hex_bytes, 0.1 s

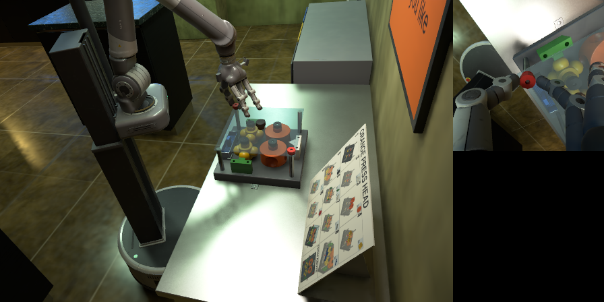R -58 691 1145, 4 100 -4, 67 -5 -74, 26, tips 0 -26 176, 30 103 173, 0 23 178, -30 95 176. Base. Camera 863, -9 63 77, 99 14 0

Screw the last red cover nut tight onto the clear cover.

7F77FC797800800800C5B8007ED8018008647BC8008117FF80086E7C6800800800
